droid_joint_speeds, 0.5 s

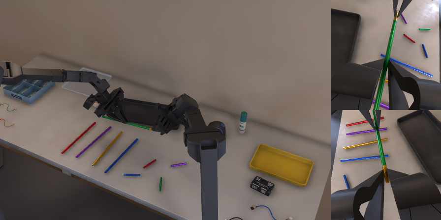R joints 34 24 85 38 58 102, 430 -92 99, -5 59 -80, 100 9 0, 6. L joints 42 26 82 33 49 120, 419 34 96, 4 -59 -81, -100 -8 1, 8. Camera -547 -661 1144, 67 36 -65, 47 -88 -1

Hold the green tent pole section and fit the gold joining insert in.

[0.00, 0.00, 0.00, 0.01, 0.00, 0.00, 0.60, 0.00, 0.00, 0.01, 0.00, -0.01, 0.00, 0.96]
